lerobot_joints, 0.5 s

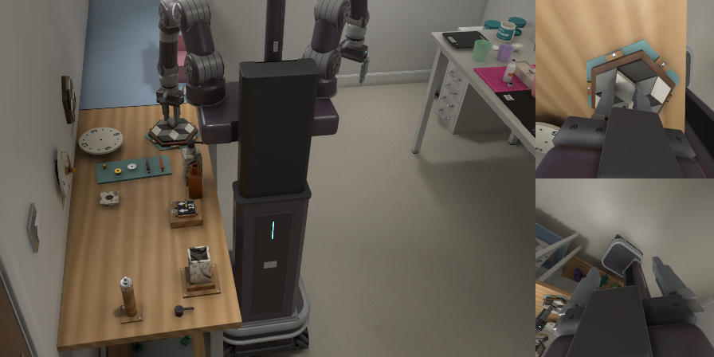R joints 44 13 7 138 0 22 0, 246 -365 276, 0 0 -100, -68 -73 0, 94. L joints 18 29 69 67 1 15 -49, 373 290 54, -1 -1 -100, -50 -87 1, 35. Torso joints 825. Base. Camera -1517 343 1336, 74 -18 -64, -19 -98 5
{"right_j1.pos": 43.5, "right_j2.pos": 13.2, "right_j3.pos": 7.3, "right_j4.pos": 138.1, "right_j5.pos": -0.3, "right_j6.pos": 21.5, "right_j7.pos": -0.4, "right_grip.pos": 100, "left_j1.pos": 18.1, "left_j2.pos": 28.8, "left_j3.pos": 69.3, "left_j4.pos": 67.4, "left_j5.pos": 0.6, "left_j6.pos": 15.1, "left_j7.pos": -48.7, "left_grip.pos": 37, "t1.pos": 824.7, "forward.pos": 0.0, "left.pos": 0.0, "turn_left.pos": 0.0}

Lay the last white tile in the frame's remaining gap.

{"right_j1.pos": 43.5, "right_j2.pos": 13.2, "right_j3.pos": 7.3, "right_j4.pos": 138.1, "right_j5.pos": -0.3, "right_j6.pos": 21.5, "right_j7.pos": -0.4, "right_grip.pos": 100, "left_j1.pos": 18.1, "left_j2.pos": 31.2, "left_j3.pos": 69.7, "left_j4.pos": 65.9, "left_j5.pos": 0.4, "left_j6.pos": 13.1, "left_j7.pos": -48.5, "left_grip.pos": 29, "t1.pos": 824.7, "forward.pos": -0.1, "left.pos": -0.1, "turn_left.pos": 0.0}
